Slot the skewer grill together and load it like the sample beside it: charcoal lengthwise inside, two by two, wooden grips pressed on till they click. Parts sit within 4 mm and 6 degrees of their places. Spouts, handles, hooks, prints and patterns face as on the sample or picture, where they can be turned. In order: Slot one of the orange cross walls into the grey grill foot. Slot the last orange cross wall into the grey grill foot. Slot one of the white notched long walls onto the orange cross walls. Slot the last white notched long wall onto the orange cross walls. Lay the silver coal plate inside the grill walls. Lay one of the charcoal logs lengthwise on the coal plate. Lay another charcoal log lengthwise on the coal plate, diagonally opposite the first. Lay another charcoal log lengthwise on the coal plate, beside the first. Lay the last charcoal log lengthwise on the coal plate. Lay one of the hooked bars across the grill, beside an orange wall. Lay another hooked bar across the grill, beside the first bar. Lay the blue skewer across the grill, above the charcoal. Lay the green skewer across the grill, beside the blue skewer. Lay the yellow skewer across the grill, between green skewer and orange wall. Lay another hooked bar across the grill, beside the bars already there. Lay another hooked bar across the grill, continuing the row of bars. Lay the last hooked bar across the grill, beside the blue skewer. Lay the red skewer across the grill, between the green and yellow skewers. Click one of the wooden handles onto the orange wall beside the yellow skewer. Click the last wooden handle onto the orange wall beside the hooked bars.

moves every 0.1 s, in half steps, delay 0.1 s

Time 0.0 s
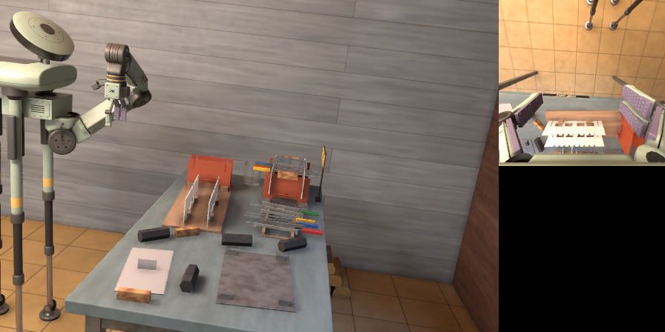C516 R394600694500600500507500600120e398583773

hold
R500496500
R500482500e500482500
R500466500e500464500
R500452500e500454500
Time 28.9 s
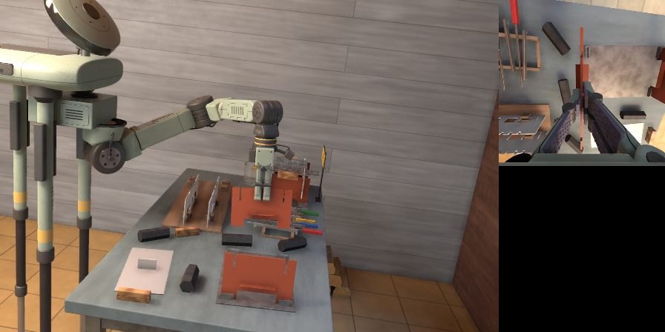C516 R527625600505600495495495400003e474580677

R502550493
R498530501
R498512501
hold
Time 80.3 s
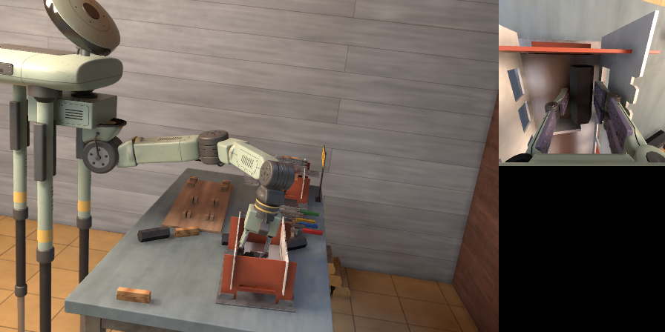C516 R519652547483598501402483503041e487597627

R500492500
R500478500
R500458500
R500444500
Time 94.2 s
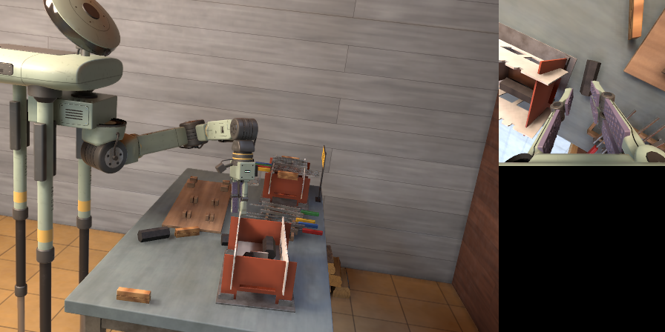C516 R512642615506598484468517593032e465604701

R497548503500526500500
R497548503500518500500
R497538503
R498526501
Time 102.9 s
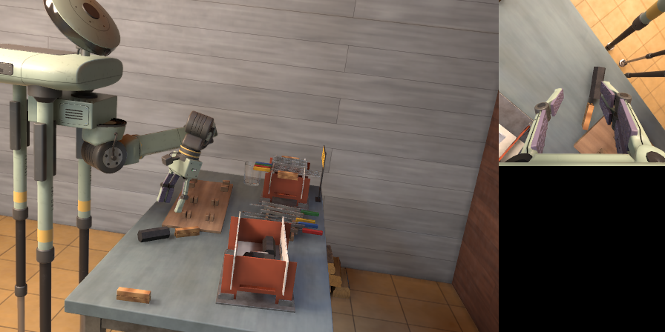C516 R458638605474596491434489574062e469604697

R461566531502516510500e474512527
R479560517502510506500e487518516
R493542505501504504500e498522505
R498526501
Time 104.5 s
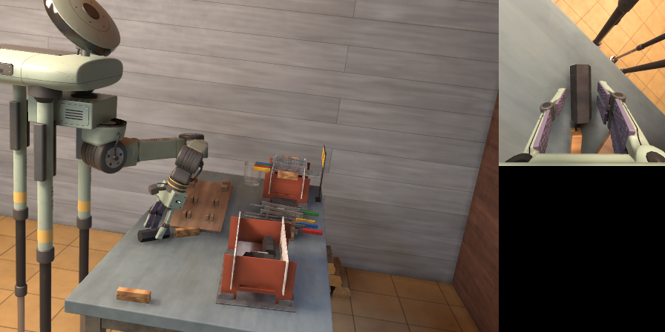C516 R448663612466594498446482582049e464617703

hold
hold
hold
R506482498499498498492
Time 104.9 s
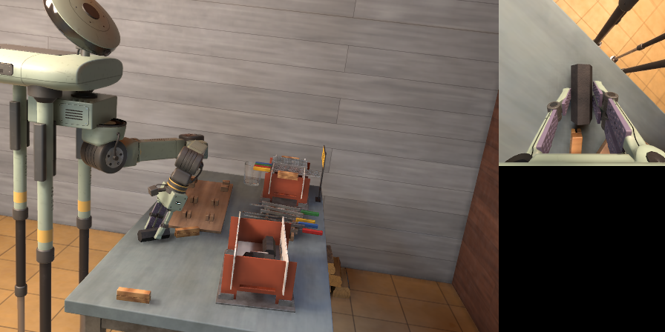C516 R448664612466594498446482582036e463617703

R512460493499494498500
R535440484500484500500
R558428473501474502500
R577430465501468502500
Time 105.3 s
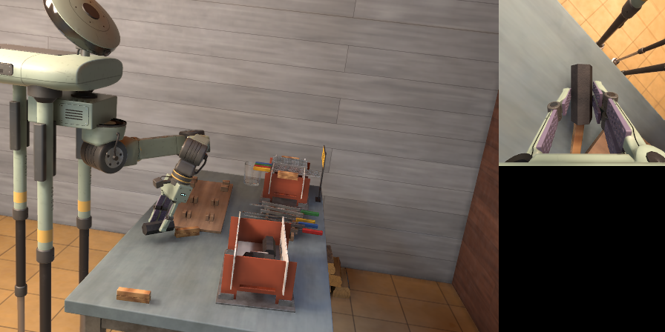C516 R454655610467594495439483577036e464613703

R584440462500466500500
R592448459499466498500
R594450456499464498500
R593454457499466498500
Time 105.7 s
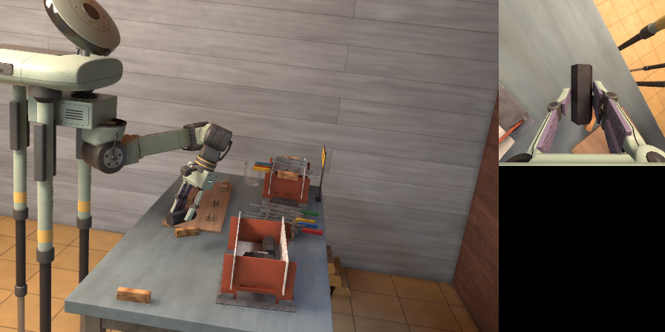C516 R472642602468594487422482560036e469604697

R595452458499464498500
R595452458499464498500
R595452458499464498500
R593454459499466498500
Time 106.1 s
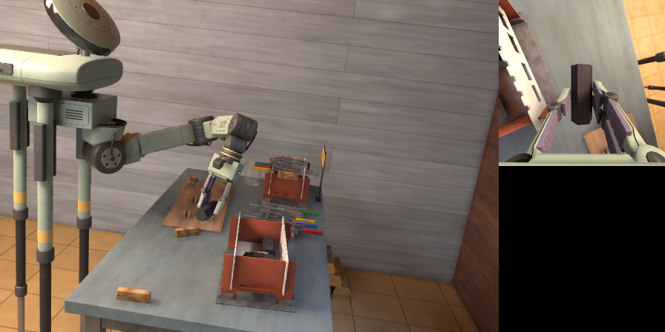C516 R492632593473594479409482538036e474597688

R595454458499466498500
R593460459501468497500
R588468461501470497500
R573492467499476498500
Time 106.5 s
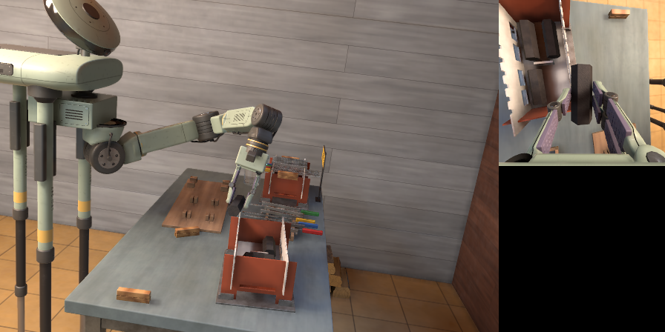C516 R511623584478594474403482516036e478591676

R551516478499486498500
R528528489
R509526496
R502516499
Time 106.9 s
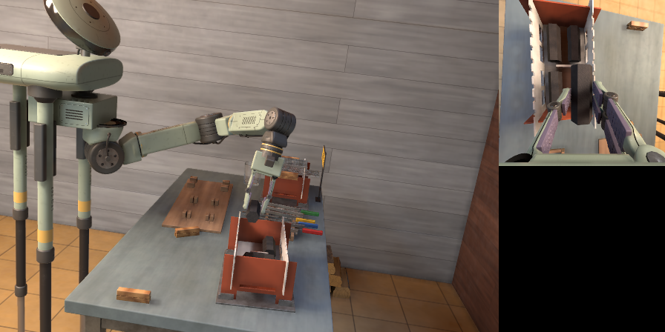C516 R520625580481594472402482507036e481590669

R500506500500498500500
hold
R498500501500500500500
R501502502
R500518500498498501500
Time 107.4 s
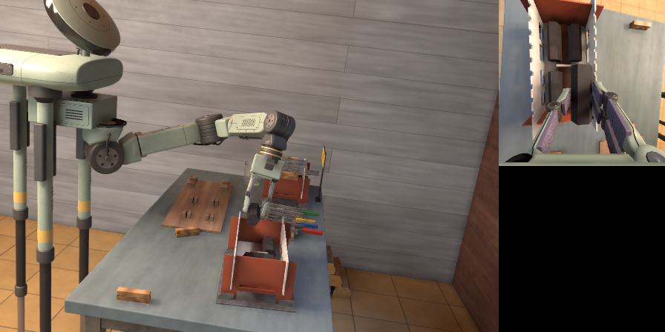C516 R520627580482594471402483506036e482591669

R500540500499494503500
R500564500e501526514
R500578500e501530514
R500580500
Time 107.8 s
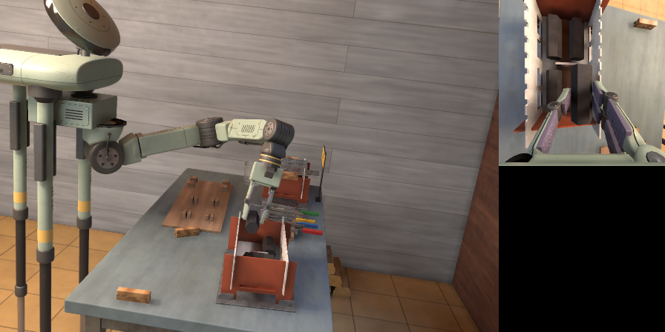C516 R521634580481594471402482504036e482595671

R500566500
R500546500
R498532501
R498516501
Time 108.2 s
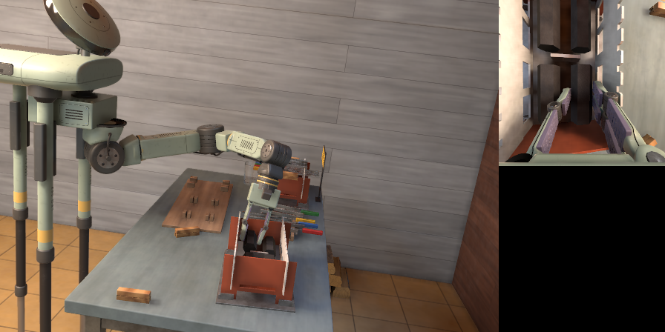C516 R521649580481594471402482504036e482601673

hold
hold
R500500500500500500510
R500500500500500500504
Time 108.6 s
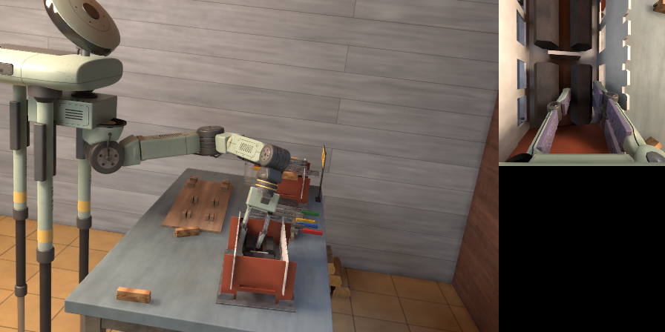C516 R520651580481594470402482504036e482602673

hold
hold
R500496500
R501484502
R503470501
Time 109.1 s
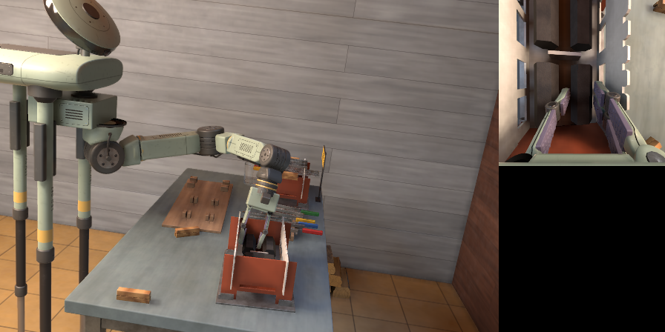C516 R520651580481594470402482504040e482602673

R502452499
R499436498
R497430499
R502430506500498500500
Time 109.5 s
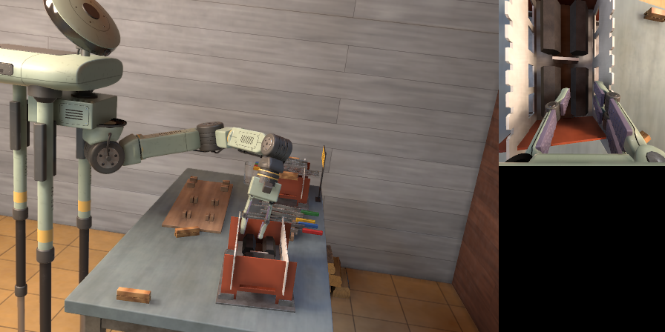C516 R520641580481594470402482504040e482598672

R509442533502492499500
R520456567506482498474
R525482589506474498500
R530500602507470497500
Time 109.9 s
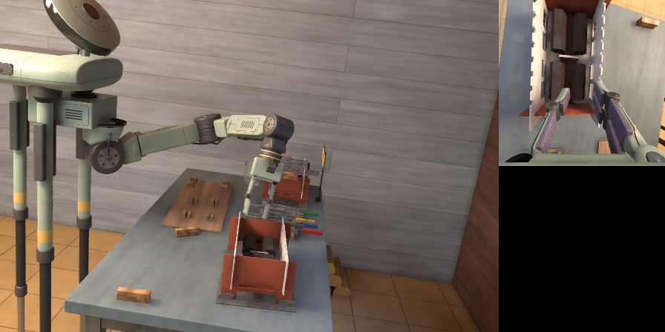C516 R522629587484594471402483498039e479591675

R530514604507468497500
R530518602509468496500
R530518602510466498500
R529518605510466498500
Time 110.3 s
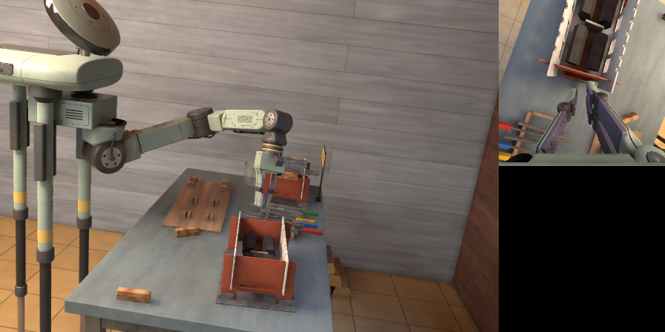C516 R529631608493596473404486474014e471590688

R529516605510468498500
R528516603511468500500
R530518604509466501500
R530518604509466501500
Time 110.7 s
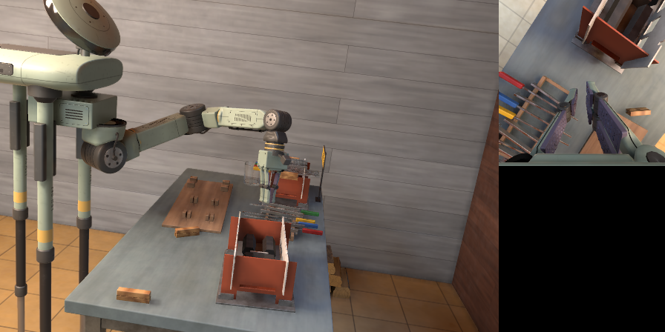C516 R535634630499598479413489451014e464589697

R529518605509466501500
R529516605511468500500
R529516605510468503500
R528516603510468503500
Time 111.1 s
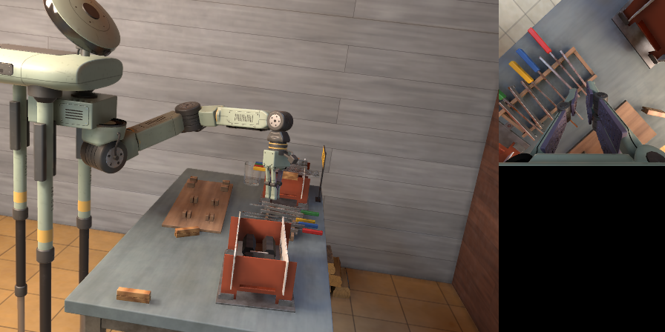C516 R541638652503599485428492431014e459589702

R530518602510466503500
R528518603510466503500
R527516601510468503500
R528518603508468503500
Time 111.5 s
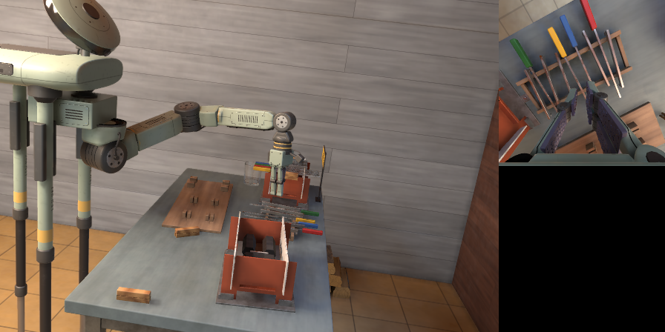C516 R547641674503600492447495415014e458590704

R528524597508470503500
R525532589508470503500
R519538565506480504500
R512544541505488502500
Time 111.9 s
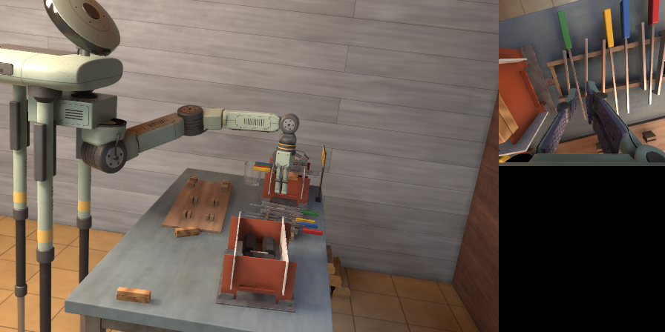C516 R552646695501600498468498405014e462593702

R507540517
R502528506
R502514499
hold
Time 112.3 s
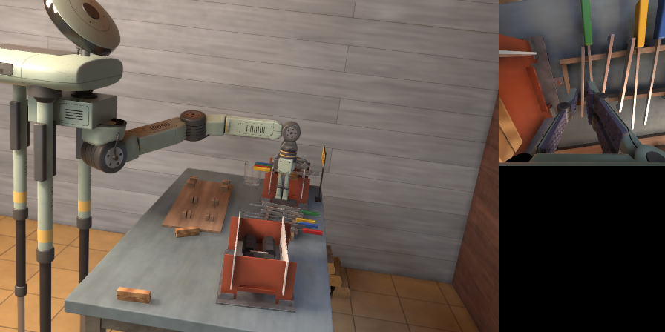C516 R554654701500600500473500404014e464597701

hold
hold
hold
R499514498
R499528498
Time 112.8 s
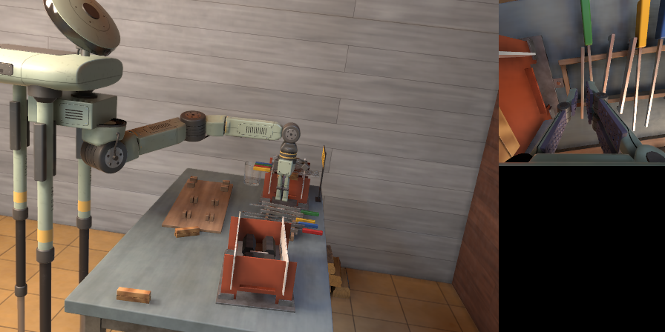C516 R554655701500600500473500404014e464597701

R499532498
R500526500500498500485
R500516500
R501510502
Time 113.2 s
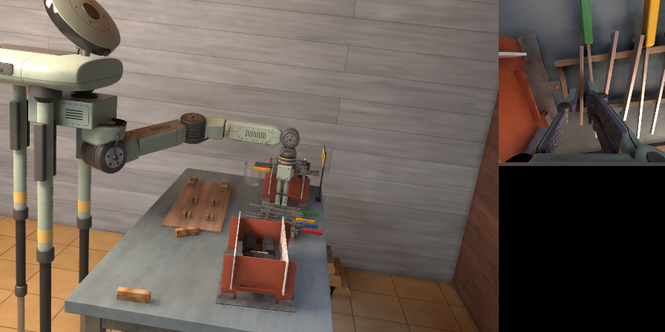C516 R554660700500600500473500404014e463600702

hold
hold
hold
hold
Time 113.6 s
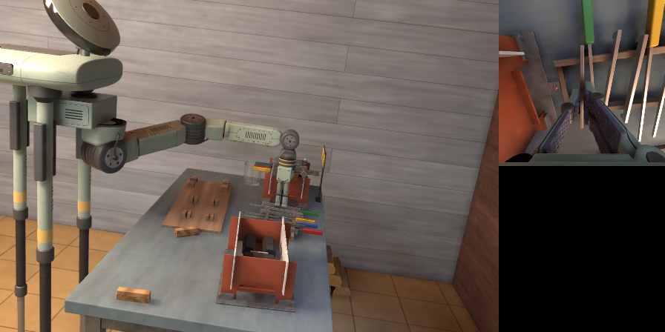C516 R554661700500600500474500403005e464600702

R500494500
R500486500
R500472500
R499460496
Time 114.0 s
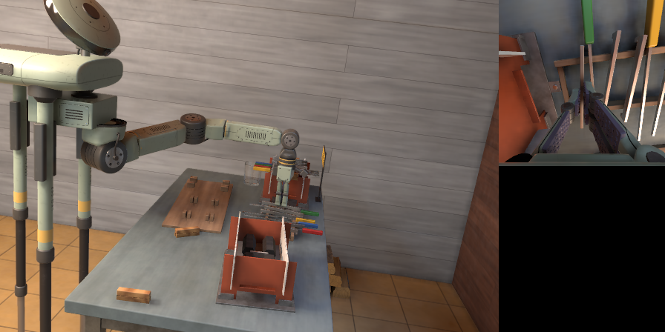C516 R554660700500600500474500403005e463600702

R494448474
R488438449500498500500
R481444424500496500500
R476454406498494501500
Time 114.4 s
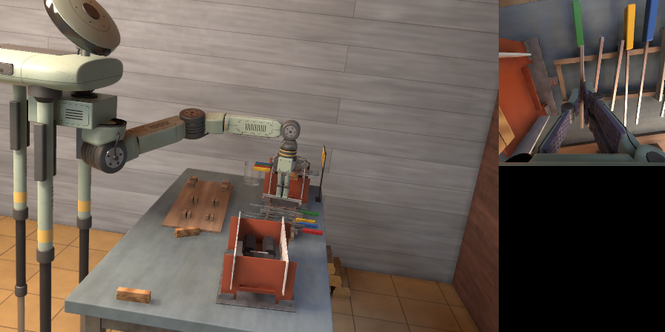C516 R553650695500600500474500403005e462594701

R474466396498494501500
R475470394498494501500
R474472392498494501500
R474470392501494502500
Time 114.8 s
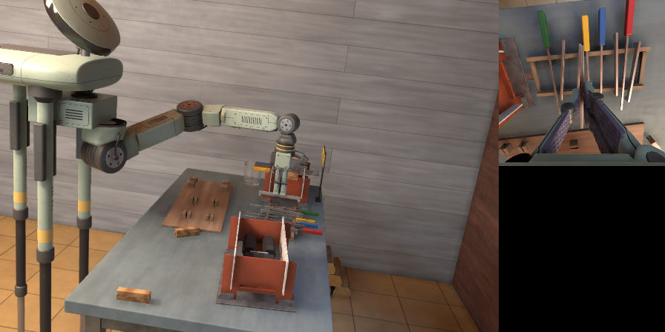C516 R548642674501600500479500402005e461587700

R475470394501494502500
R474470392498494501500
R475470394498492501500e519492473
R476470396498492501500e524498469
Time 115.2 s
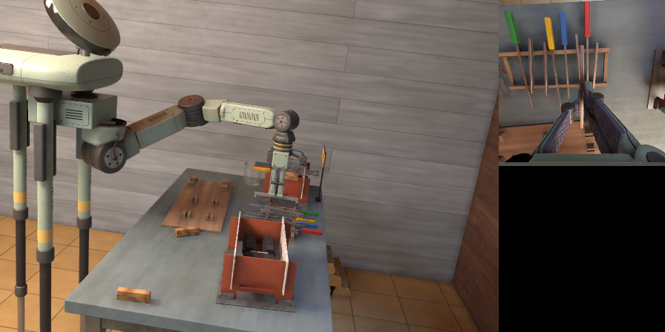C516 R542636651500600500483500401005e463582695

R474472396500494500500
R473472394500494500500
R473470394500494500500
R475470394498494501500e528494450
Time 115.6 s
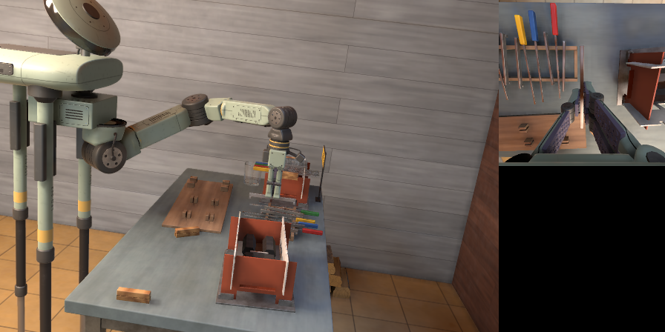C516 R537630629500600500488500401005e468579687

R475470394498494501500e534508446
R476472396500494500500e532502440
R474476396500494500500
R476484402500494500500
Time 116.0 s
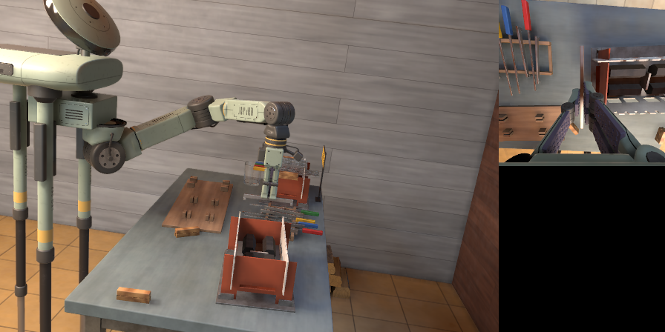C516 R531623607500600500493500400005e474578675

R481506424
R487524445
R493532472
R498528490
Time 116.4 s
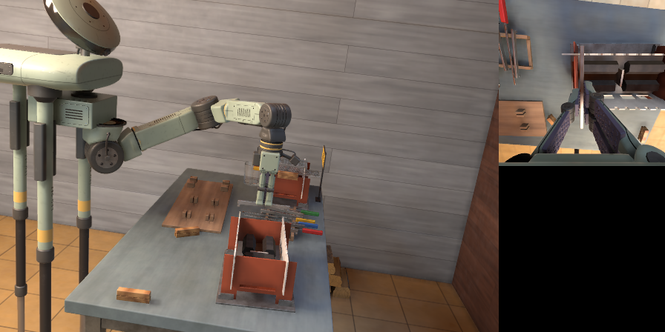C516 R527624590500600501495501400005e478577664

hold
R501504502
hold
hold
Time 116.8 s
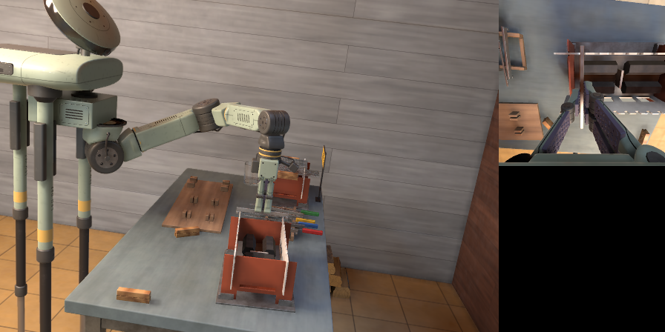C516 R527628589500600500495500400005e479579664

R500510500500498500500
R500518500
R500524500
R500522500
R500520500
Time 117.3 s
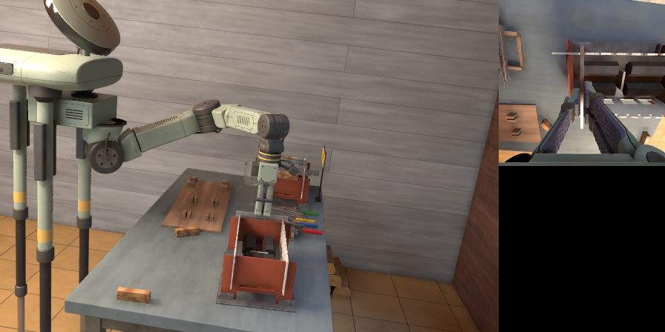C516 R527631588500600500496500400005e479580665

R500518500
hold
R500502500
hold
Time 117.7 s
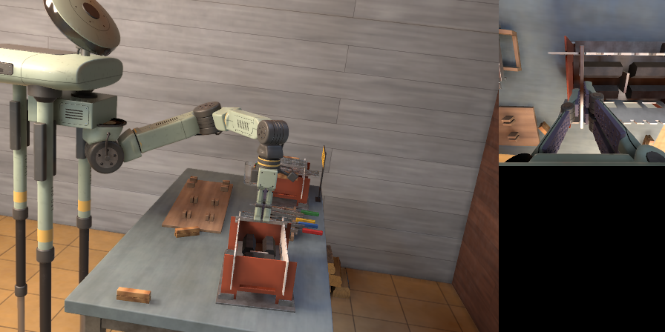C516 R527634588500600500496500400005e480582665

hold
R500500500500500500510
R500500500500500500505
hold
hold
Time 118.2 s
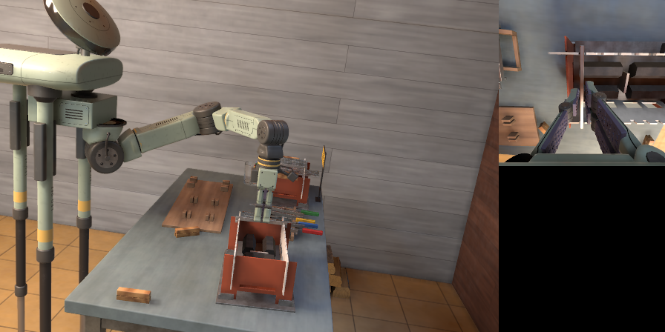C516 R527634588500600500496500400011e480582665

R500494500
R500482500
R504472516500502500500
R512464541
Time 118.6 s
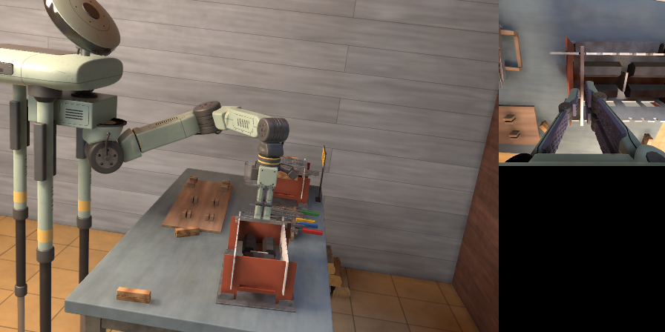C516 R527632589500600500496500400011e479581665

R522474571500504500504
R526494593500508500500
R530512604500510500500
R531520606500510500500
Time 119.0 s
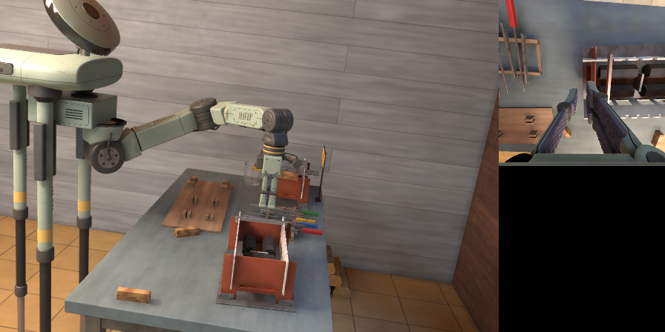C516 R531628604500600500492500400015e476580673

R530522609501508502500
R530522609501508502500
R530522604500510500500
R531522606502510499500
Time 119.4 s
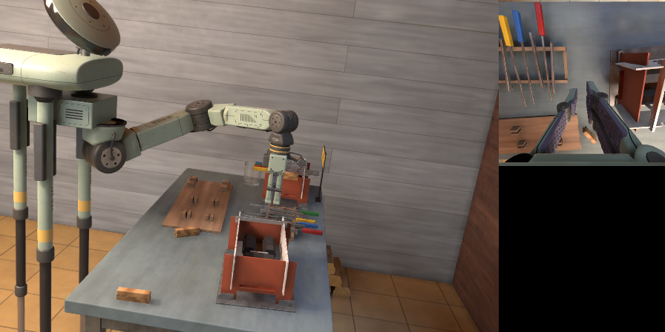C516 R538633627499600500485500401015e471584685

R530522604502508499500
R531522606500508500500
R529522605500510500500
R530522609501510497500
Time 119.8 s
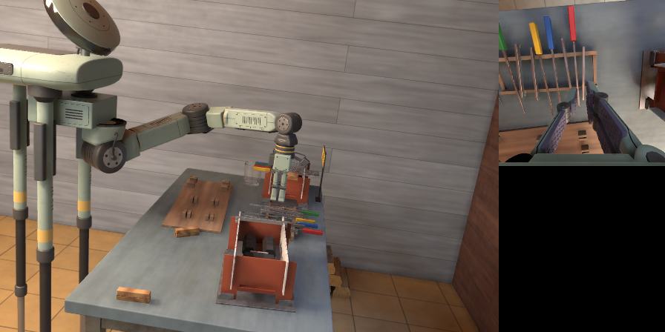C516 R544638649499600499479499402015e467588693

R530522609501508497500
R530522604500508500500
R530524602500508500500
R529530596502510499500
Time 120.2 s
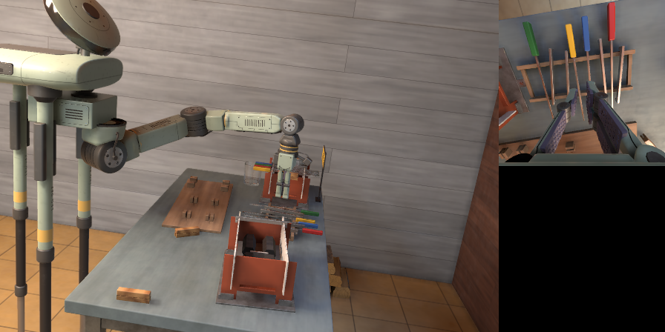C516 R551642672500600499472499404015e465592698

R524538583502508499500
R518546555
R510546530501502497500
R504534509
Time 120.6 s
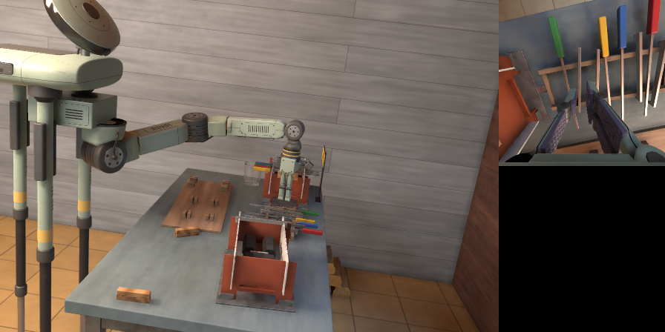C516 R555651688499600499468499405015e466598698

R501522502
hold
hold
hold
